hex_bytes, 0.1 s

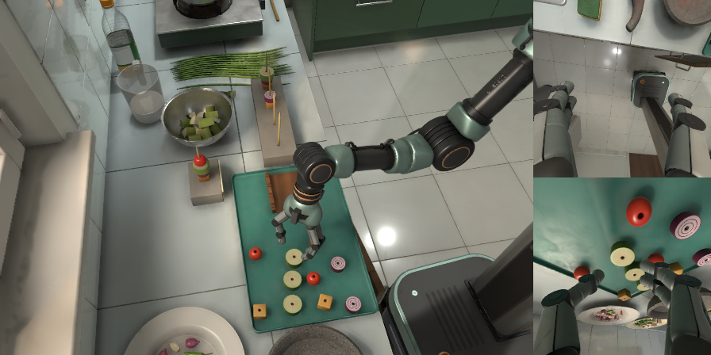R 40 942 450, -15 93 -33, 85 -5 -53, 49, tips 0 -34 145, 12 33 147, -12 33 146. L 361 736 27, 0 100 0, -25 0 97, 126, tips 0 75 145, 12 -74 147, -12 -74 147. Base. Camera 1014, -2 82 57, 100 3 0

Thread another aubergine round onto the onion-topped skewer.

7FC7FD82480080080099F800800800800800800800800800800800800800800800000800800800800800800800800800800800800
